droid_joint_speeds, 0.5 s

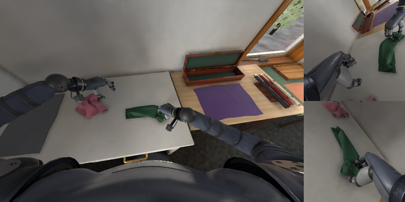R joints 20 43 -58 121 23 -52 24, 404 -71 820, 8 8 -99, 73 68 11, 29, tips 15 26 125, 21 70 126, 4 70 125, -12 65 122, -28 64 109. L joints 36 76 -47 120 80 -40 -7, 474 250 977, 13 -12 -98, -70 69 -18, 50, tips 15 -14 124, 21 -79 125, 4 -79 125, -12 -79 122, -28 -82 109. Torso joints 739. Base. Head 0 57. Camera 120 0 1437, 55 0 -84, 0 -100 0

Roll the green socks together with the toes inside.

[0.02, -0.02, 0.00, -0.02, 0.01, -0.01, -0.01, 0.89, 0.000, 0.015, 0.000, 0.000, -0.019, -0.001, 0.000, -0.011, 0.000, 0.000, -0.018, 0.000, 0.000, -0.016, 0.000, 0.00, 0.00, 0.00, 0.00, 0.00, 0.00, 0.00, 0.48, 0.000, 0.000, 0.000, 0.000, 0.000, 0.000, 0.000, 0.000, 0.000, 0.000, 0.000, 0.000, 0.000, 0.000, 0.000, 0.000, 0.000, 0.000, 0.000, 0.00, 0.00]
